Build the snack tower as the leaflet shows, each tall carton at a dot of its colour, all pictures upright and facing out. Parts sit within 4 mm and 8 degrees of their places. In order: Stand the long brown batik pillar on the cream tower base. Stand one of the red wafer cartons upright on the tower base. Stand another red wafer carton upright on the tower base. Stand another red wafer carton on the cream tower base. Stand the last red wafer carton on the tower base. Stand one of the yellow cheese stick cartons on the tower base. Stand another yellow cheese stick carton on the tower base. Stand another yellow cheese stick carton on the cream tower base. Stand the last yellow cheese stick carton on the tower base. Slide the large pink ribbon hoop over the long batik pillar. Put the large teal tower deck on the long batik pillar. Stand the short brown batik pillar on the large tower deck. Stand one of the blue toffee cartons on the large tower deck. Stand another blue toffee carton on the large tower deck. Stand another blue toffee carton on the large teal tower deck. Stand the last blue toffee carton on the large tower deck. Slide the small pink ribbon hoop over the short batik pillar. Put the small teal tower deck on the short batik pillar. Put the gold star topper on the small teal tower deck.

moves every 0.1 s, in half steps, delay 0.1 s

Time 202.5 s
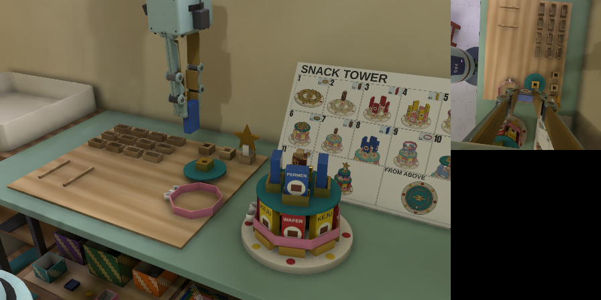C527 R479585476499600501556500583039e428423402

R564496457497540497500
R564496457497540497500
R565496455497538497500
R565496455497538497500
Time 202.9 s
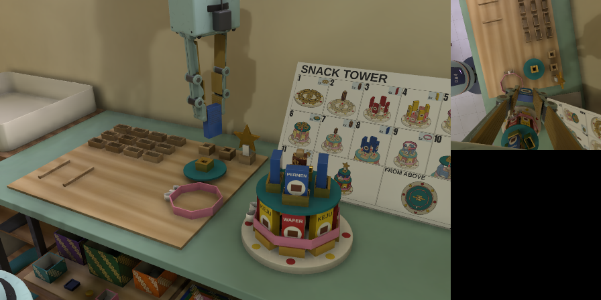C527 R492584467499600501577500564039e432423399

R565496455497540497500
R564496454497540497500
R564496454497540497500
R565496455498538496500
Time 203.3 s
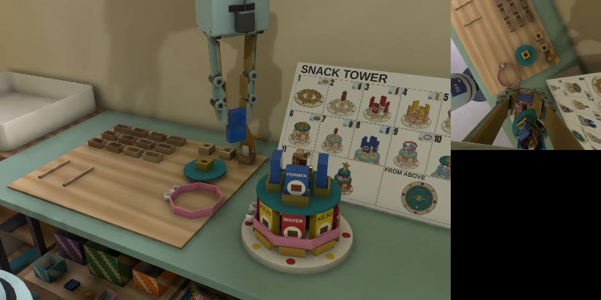C527 R505583457498600501592501540039e438424396

R565496455498538496500
R565496455497540497500
R565498455497540497500
R565500455497540497500
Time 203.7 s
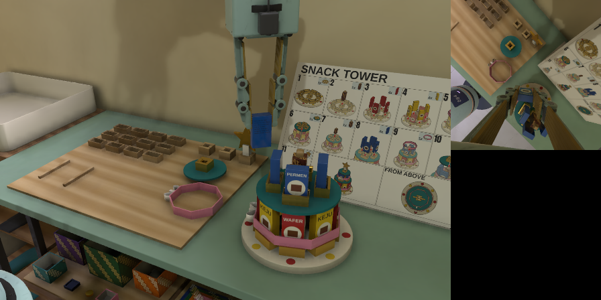C527 R518582448499600501599501513039e443425393

R564504457498538499500
R560512459498536499500
R555518462497532497500
R535524477497522497500
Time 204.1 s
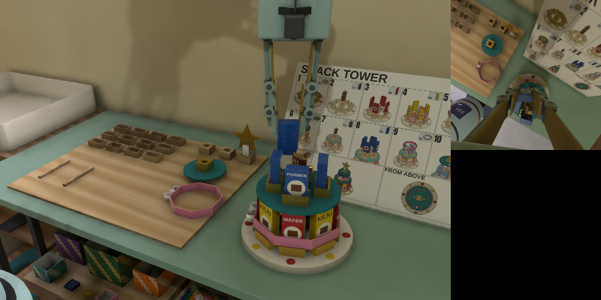C527 R531583439498600501599502486039e451427391

R516522490498510496500
R504514498
hold
hold
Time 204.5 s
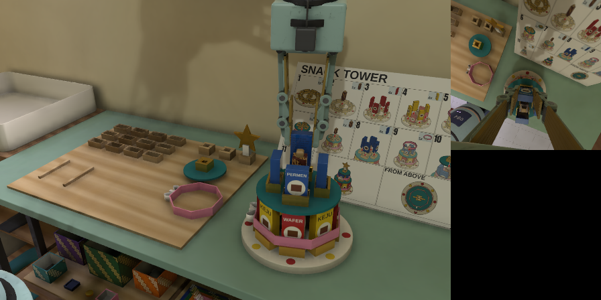C527 R535587436500600500597501476039e455429391

hold
R502504501
R502510501
R502518501
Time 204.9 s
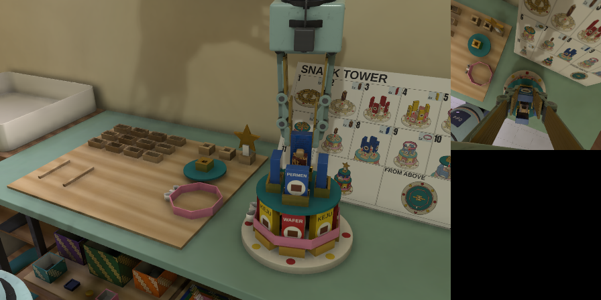C527 R535587436500600500597500476039e455429391

R500522500
R500524500
R500522497
R501520498
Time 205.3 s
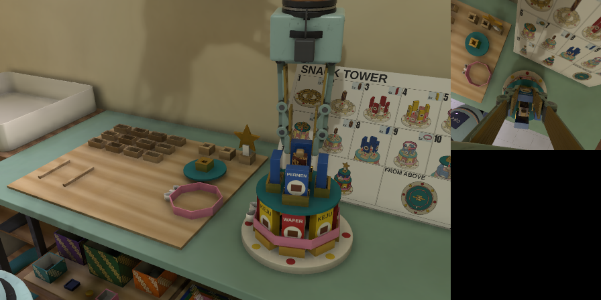C527 R535592436500600500597500476039e457430393

R500516500
hold
hold
hold
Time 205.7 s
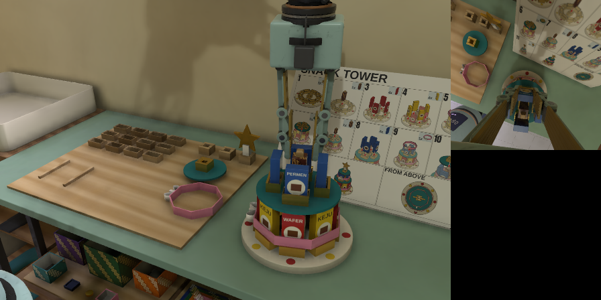C527 R536594436500600500597500476039e459431393

R498504499502500501511
hold
hold
hold
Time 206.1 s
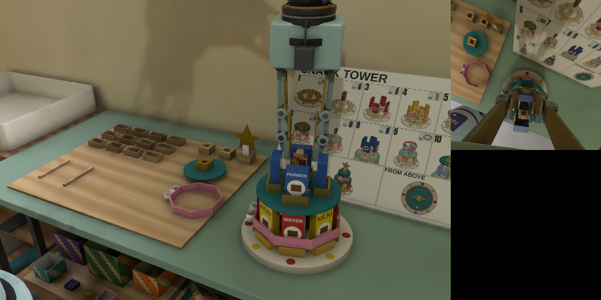C527 R535594436500600501597500476048e459431393

R500498500
R500486500
R500470500
R501440498
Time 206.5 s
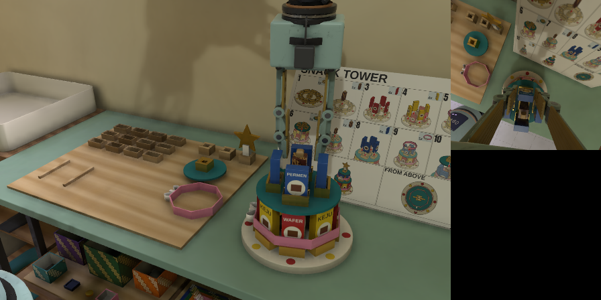C527 R535593436500600501597500476050e458431393

R497420500500498500500
R478422508500488500500
R455444517500476500503
R438474522499468502500
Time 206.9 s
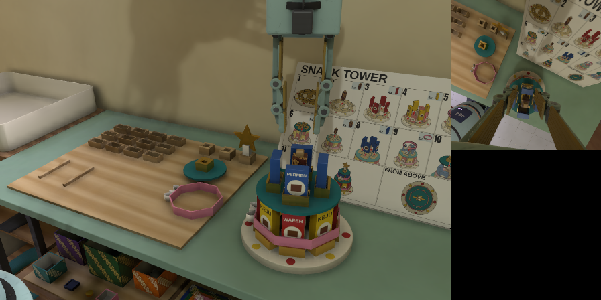C527 R533578437500600501598500481050e450426389

R430500522499464502503
R429522527499462502500
R426530527499460502500
R427534526500462503500
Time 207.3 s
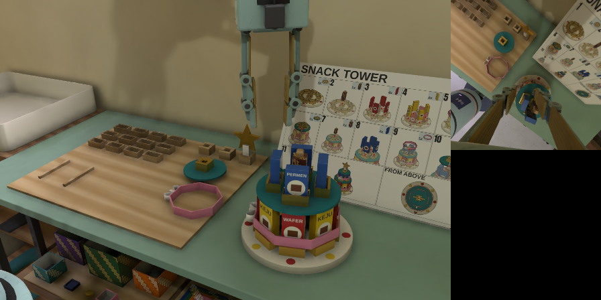C527 R519579442501600500600499507053e441423388

R428536524500462503503
R428536524502462504500
R427538526502462504500
R427538526503462503500
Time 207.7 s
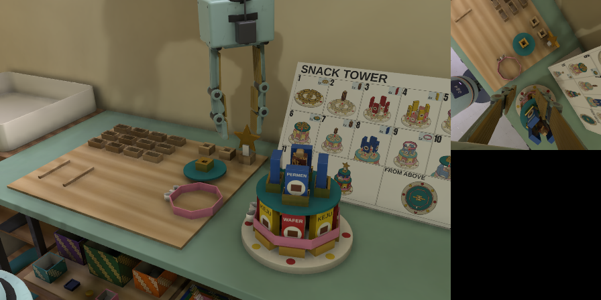C527 R504586447501600500594499534056e436423391

R427538526502462501503
R426536524502462501500
R427538526502462504500
R427540526502462504500
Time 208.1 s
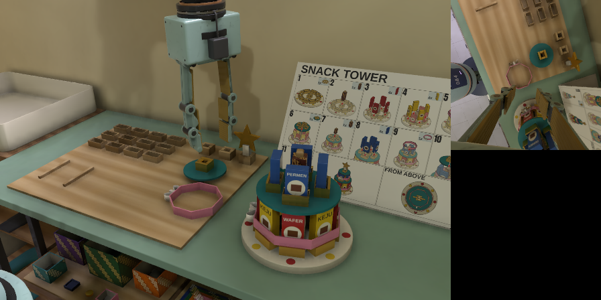C527 R489594452502600499581499558059e432423395

R430542525502464504503
R428548524502464504500
R430554525502464504500
R437560523502466504500
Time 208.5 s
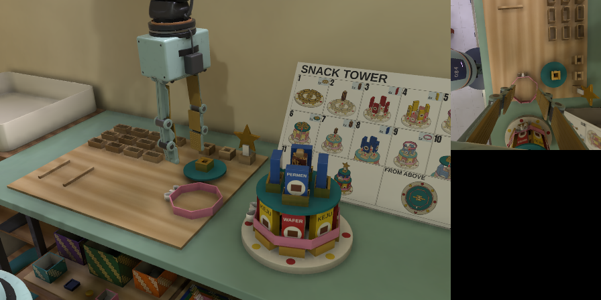C527 R474604457501600499563500578062e430424401

R446562518503472503500
R464566512503482503500
R476562507503490503500
R490548502
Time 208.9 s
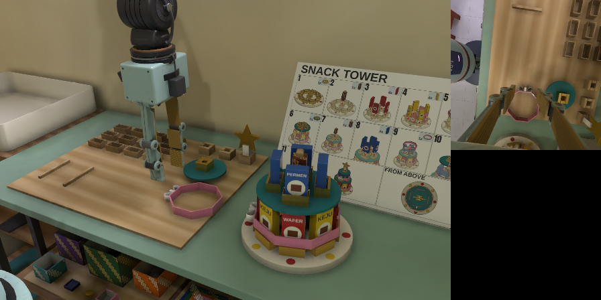C527 R464617461501600499548500588062e432428413

R497530500
R500514500502500501500
hold
hold
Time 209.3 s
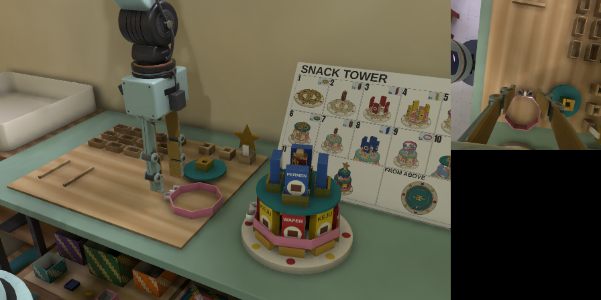C527 R464622461500600500547500588062e436431419

hold
R500508500
R503516500
R503526500
R503530500500500500488
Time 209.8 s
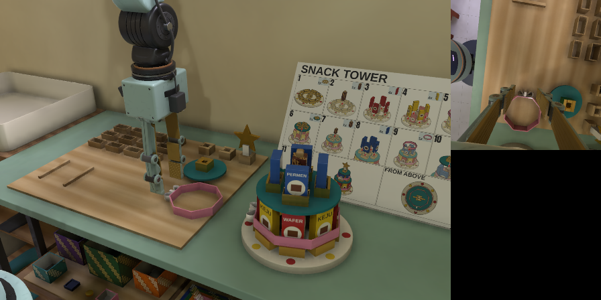C527 R464624461500600500547500588062e437432420

R500526500
R500518500
R500508500
hold
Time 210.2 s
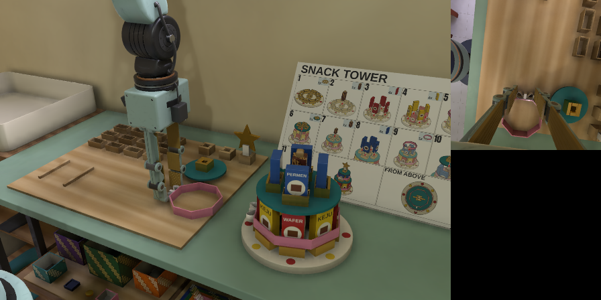C527 R464629461500600500547500588050e440435424

hold
R500500500500500500495
R500500500
hold
